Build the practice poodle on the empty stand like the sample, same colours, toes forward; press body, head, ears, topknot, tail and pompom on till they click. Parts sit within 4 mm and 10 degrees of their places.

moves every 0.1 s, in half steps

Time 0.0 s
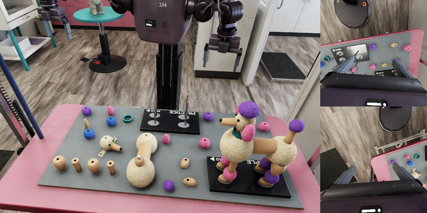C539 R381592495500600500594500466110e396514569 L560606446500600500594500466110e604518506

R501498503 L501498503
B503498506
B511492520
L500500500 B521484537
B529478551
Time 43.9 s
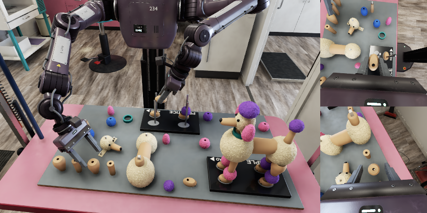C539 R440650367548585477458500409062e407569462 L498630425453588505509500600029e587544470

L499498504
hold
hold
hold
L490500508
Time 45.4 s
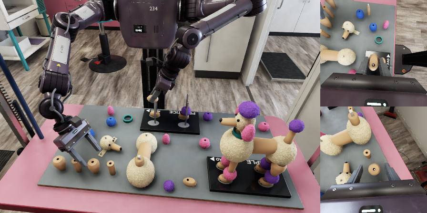C539 R440650368548585477458500409062e407569462 L490634431453588504508500600029e583546467

L501536503e489512488
L501554503e487518484
R499502504 L499570502
R498520506 L499578502
R500542507 L501576503e488550479
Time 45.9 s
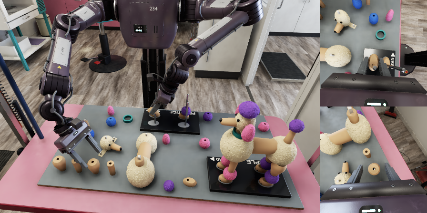C539 R440654368548585477458500409062e407570462 L490652431453588504509500600029e580553462

R501550506 L501576503e486558481
R501546506 L499574502
R499534504 L501552503
R499520504 L501526503
R500506507 L501510503
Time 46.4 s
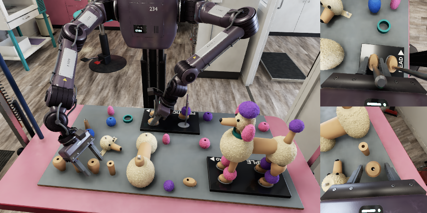C539 R440664367548585477458500409062e411579461 L490667431453588504509500600029e578563459

hold
R500498507
R500498507500500500463 L499498502500500500512
hold
hold
L501498503
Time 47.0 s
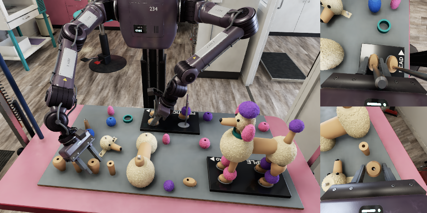C539 R440664368548585477458500409042e411579461 L490667431453588504508500600034e578564459

hold
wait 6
R500496507
hold
hold
hold
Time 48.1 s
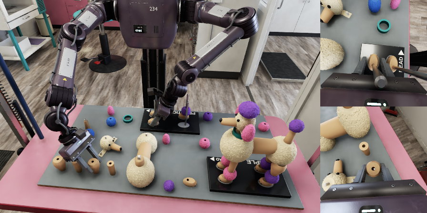C539 R440664368548585477458500409040e411579461 L490667431453588504508500600041e578564459

R500470507 L514470500
R503440509 L532440500
R519422525 L542420500
R543422547 L547412499
R564426562 L555406494
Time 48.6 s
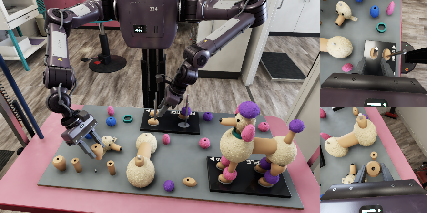C539 R446647374547585477457499410040e400566464 L500648429453588504508500600041e587556467

R578438574 L562404484500500500522
R585448578 L573412465
R588452580 L585424447
R588458580 L592450437502502501500
R588462580 L590480433501502503500
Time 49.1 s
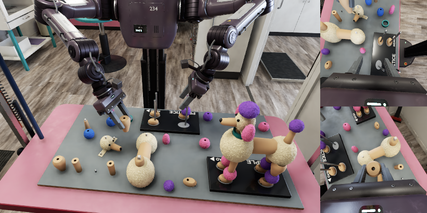C539 R470633396547585477457499410040e392556470 L522629417451587504509500600063e596549478

R588466580 L580532437e490524479
R590466582 L571578447500500500500e485548465
R590470584 L565600452e480550462
R590472584 L558598458499500502500e473542462
R587476585 L544580468e472534466
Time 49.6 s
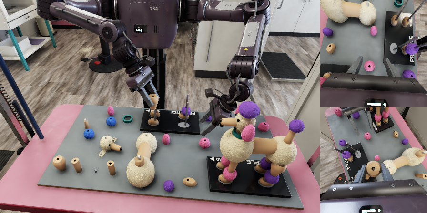C539 R496625418547585477458499409040e396551468 L542651402450586505509500600063e592559471

R589480586e553482483 L530556477
R589486586 L514528490
R585488581
R568494567
R547496547
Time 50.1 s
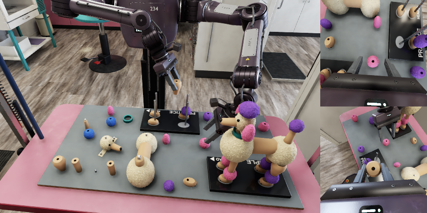C539 R519623438547585477458499409040e412547464 L545656400450586504509500600063e590562468

R523496526
hold
hold
hold
hold
